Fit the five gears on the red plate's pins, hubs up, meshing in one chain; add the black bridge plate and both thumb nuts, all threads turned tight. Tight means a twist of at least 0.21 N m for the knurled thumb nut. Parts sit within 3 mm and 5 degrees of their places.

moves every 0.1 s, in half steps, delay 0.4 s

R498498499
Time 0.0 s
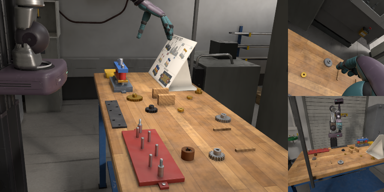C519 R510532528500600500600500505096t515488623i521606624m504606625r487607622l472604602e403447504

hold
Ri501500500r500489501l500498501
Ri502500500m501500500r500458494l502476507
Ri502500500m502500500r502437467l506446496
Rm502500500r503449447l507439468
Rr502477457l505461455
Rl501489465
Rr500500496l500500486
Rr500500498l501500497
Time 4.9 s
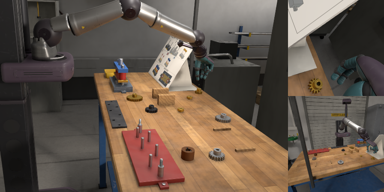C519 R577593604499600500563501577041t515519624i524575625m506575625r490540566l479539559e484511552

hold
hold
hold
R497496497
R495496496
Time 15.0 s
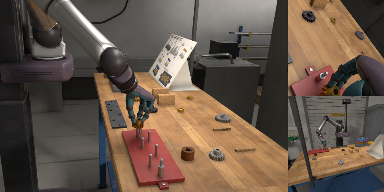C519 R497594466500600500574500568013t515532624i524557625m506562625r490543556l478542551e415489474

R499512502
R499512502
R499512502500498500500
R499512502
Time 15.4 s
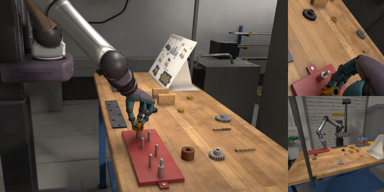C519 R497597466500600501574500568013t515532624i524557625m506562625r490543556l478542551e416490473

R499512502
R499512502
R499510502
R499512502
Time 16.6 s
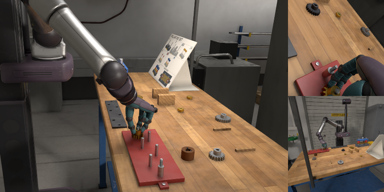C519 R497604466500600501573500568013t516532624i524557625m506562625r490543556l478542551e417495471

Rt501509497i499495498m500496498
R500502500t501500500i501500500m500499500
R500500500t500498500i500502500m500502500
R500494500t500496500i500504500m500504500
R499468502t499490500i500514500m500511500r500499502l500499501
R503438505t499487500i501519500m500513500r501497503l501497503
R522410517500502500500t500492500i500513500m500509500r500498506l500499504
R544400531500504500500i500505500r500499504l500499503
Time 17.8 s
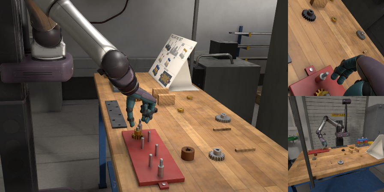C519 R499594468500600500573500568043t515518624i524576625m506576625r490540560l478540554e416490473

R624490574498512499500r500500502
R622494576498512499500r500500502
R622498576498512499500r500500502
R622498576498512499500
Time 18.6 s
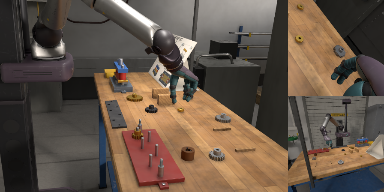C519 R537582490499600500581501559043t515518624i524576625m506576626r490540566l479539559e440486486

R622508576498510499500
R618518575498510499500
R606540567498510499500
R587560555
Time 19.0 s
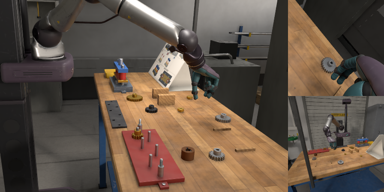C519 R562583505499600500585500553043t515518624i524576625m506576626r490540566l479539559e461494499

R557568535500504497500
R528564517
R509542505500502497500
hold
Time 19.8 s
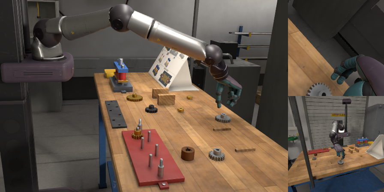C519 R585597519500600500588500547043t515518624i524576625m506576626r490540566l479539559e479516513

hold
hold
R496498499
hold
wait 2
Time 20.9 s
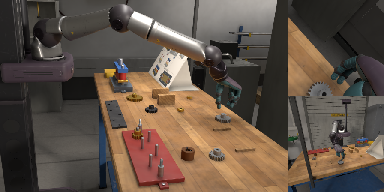C519 R585598519500600500588500547041t515519624i524575625m506575625r490540566l479539559e479516513

R497526500t500503500i500496500m500495500
R497514500t500503500i500496500m500496500
R497506500t500504500i500496500m500496500
Ri500496500m500496500
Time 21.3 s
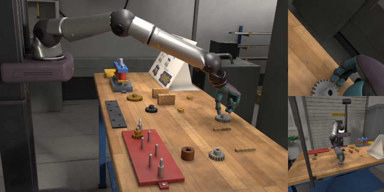C519 R585605519500600500588500547031t515523624i524569625m506568625r490540566l479539559e480521513

Rt499498500i500496500m500496500
Ri500496500m500496500
Ri500496500m500501500
Rt500499500i500496500m500501500
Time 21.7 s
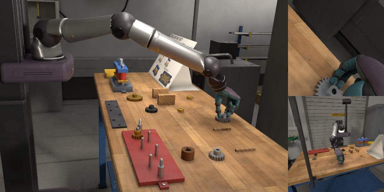C519 R585607519500600500588500547023t516527624i524565625m506564625r490540566l479539559e480522513

Ri500495500
Rt500504500i499499500m500498500
Rt501511498i499497498m500494498r500500498l500501499
Rt502518496i498494497m500491497r500500497l500500497
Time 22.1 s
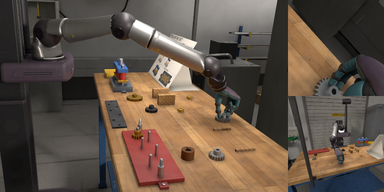C519 R585607519500600500588500547022t515524624i524560625m506563625r490540566l479539559e480523513

Rt502516495i499493497m500492496
Rt501511497i499495498m499494497r500500497l501500497
Rt501512497i499493498m499492497r500500497
R497490500t501513496l501501498
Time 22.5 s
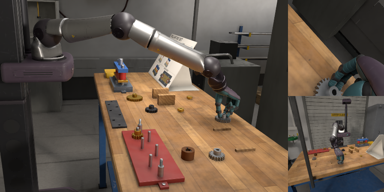C519 R585608519500600500588500547015t515529624i523559625m506560625r490540564l479539558e480523513

R497478500t501514496i499492498r500500497l500500498
R497454500t501515496m500491497l500500498
R496428499r500501497l500500498
R482404490t501517495i498492497m500491496l500501498
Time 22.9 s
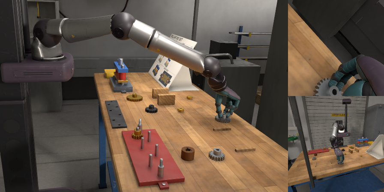C519 R585608519500600500588500547014t515530624i524558625m506560625r490540561l479539555e480523513

R457392473500502500500t501519494i498491497m499490495
R430398452t501520494m499489495r499501499l500501499
R405420432i498490496l500501499
R390450419502502501500r500501499
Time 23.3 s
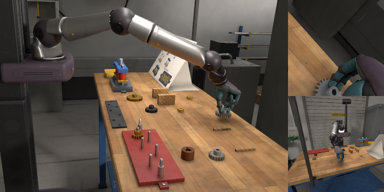C519 R584600519500600500588500547014t515530624i524558625m506560626r490540558l479540553e479518513

R383474412
R378488411500502503500
R377494410499502502500r499501499
R377496410
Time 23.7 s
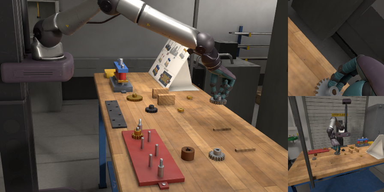C519 R570584508501600500589500546013t515530624i524557625m506559625r490542557l478541551e466497504

R377496410500502500500
R378498411502502501500
R378498411502502501500
R378500411502502501500
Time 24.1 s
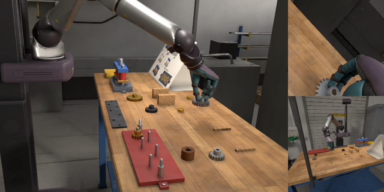C519 R550582492500600499589500545013t515530624i524557625m506559625r490542556l478541551e450488493

R378502411
R381514414500502500500
R389528421
R411544438
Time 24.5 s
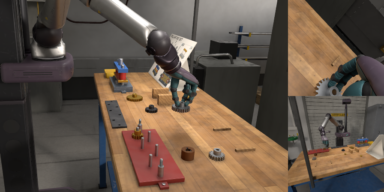C519 R529583476500600500590500543013t515530624i524557625m505559625r489542556l478541551e434484484

R442554460
R469548481
hold
hold
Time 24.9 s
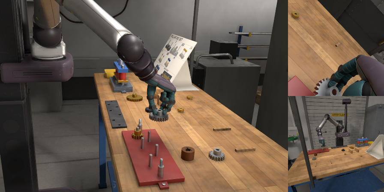C519 R510587462501600500590500543013t515530624i524557625m505559625r489542556l478541551e421485478

R499500502
R499498502
hold
R499498502500502500500
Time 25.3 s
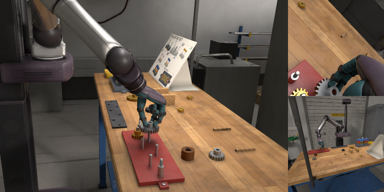C519 R507593459500600500590500543013t515530624i524557625m505559625r489542556l478541551e420489475

R499500502
R499506502500502500500
R499508502500504500500
R499510502
R499510502500504500500
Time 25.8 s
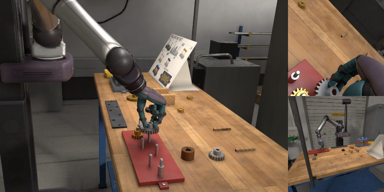C519 R507594459500600500591500542013t515530624i524557625m505559625r489542556l478541551e420489475

R499512502
R499512502500502500500
R499510502500504500500
R499510502
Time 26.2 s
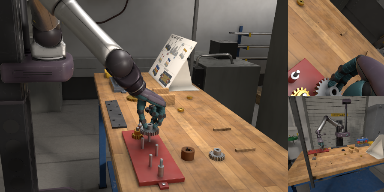C519 R507596459500600500591500541013t515530624i524557625m505559625r489542556l478541551e420490474

R499510502
R499510502
R497510500
R497510500
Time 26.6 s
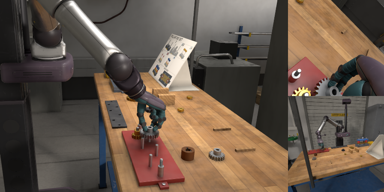C519 R507598459500600500592500539013t515530624i524557625m505559625r489542556l478541551e421491474

R497510500t503520493
R499512502
R499512502
R499512502
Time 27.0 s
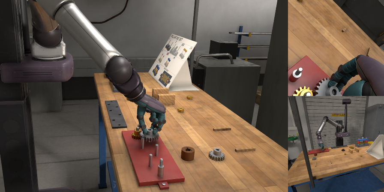C519 R507600459500600500592500538013t515530624i524557625m505559625r489542556l478541551e421493473

R499510502
hold
hold
hold
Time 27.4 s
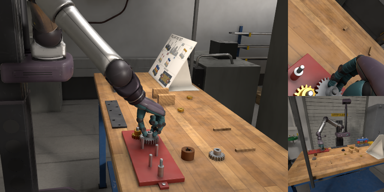C519 R507603459500600500592500538013t515530624i524558625m505559625r489542556l478541551e421494472

Rt501510497i498495498m500495497
Rt500500501i500499500m500499500
R499498502t500498500i500502500m500502500
R499490502500502500500t500496500i500504500m500504500
R500464500500504500500t500491499i501513500m500513500r500499502l500499502
R508432497500508500500t500487500i501518500m500517500r501497503l501497503
R537410488500526500500t500493500i500513500m501512500r500498506l501498505
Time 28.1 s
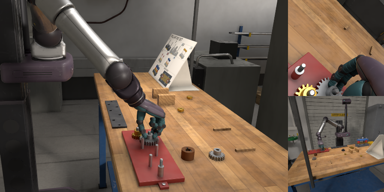C519 R507604459500600500592500538015t515529625i524558625m505560625r489542556l478541551e421495472

R569404476499548502500i499505500m501504500r500499504
R601422464499568502500r500500503
R618446457500578500500r500500502l500500502
R625472455498582499500r500500502
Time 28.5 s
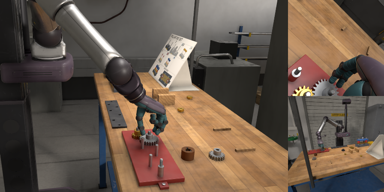C519 R508597458500600500594500535041t515518624i525573625m506574625r490540559l479539553e421489475

R626486451498582499500r500500502l500500502
R627498452497582500500r500500502
R629508451497582500500r500500502l501500502
R627526452496578499500
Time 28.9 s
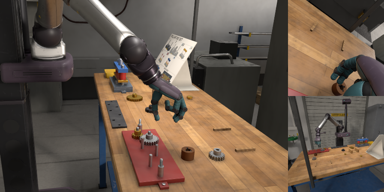C519 R525585452499600501600501497042t515518624i524575625m506575625r490540563l479539557e438483487

R619544458496570499500l500500501
R586560475496550499500
R549564490496532499500
R518548497
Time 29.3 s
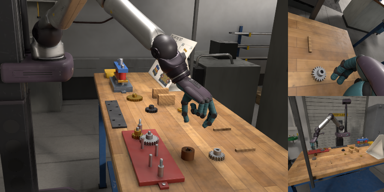C519 R544585444498600502589502455042t515518624i524575625m506575625r490540565l479539559e458489500

R503526500
hold
hold
hold
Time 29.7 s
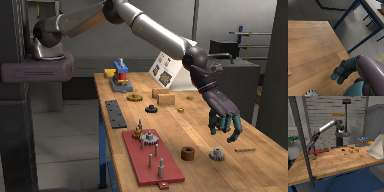C519 R561595439499600501569501428042t515518624i524575625m506575625r490540566l478539560e476512509

hold
hold
R492504509
R488512516
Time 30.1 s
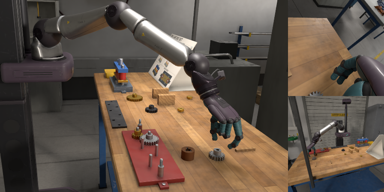C519 R561597439500600500568500427042t515518624i524575625m506575625r490540566l478539560e477513510

R487522523
R490528520
R491522513
hold
hold
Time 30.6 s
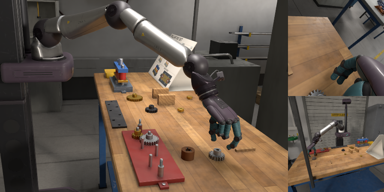C519 R560599440500600500568500427042t515518624i524575625m506575625r490540566l478539560e477512511

R497498503
hold
hold
hold
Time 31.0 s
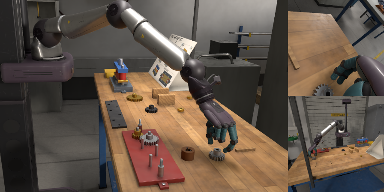C519 R559602442500600500568500427042t515518624i524575625m506575625r490540566l478539560e477512512

R497510503t500505500i500495500m500495500
R496522505
R496528505i500495500m500495500
R497524503t500504500i500495500m500495500
Ri500495500m500495500
Rt500503500i500495500m500495500
